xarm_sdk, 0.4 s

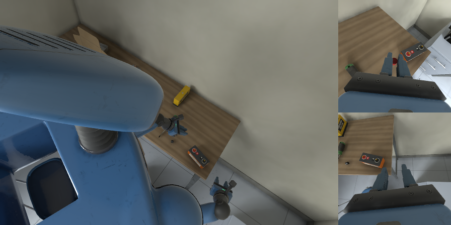R 461 -235 186, 62 36 -70, 50 -87 0, 39. L 480 107 161, 64 -39 -66, -52 -85 0, 16. Base. Camera 20 -209 1251, 36 37 -86, 82 -56 10
right.set_servo_cartesian([460.6, -234.6, 186.3, -179.9, -45.9, 29.7])
right.set_gripper_position(353)
left.set_servo_cartesian([480.4, 106.9, 160.8, 179.9, -48.7, -31.5])
left.set_gripper_position(149)
base.move(0.0, 0.0, 0.0)

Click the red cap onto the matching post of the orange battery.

right.set_servo_cartesian([460.9, -233.8, 186.4, -180.0, -45.9, 29.8])
left.set_servo_cartesian([480.6, 107.6, 160.7, 179.8, -48.7, -31.5])
left.set_gripper_position(0)
base.move(5.1, -53.9, -1.5)
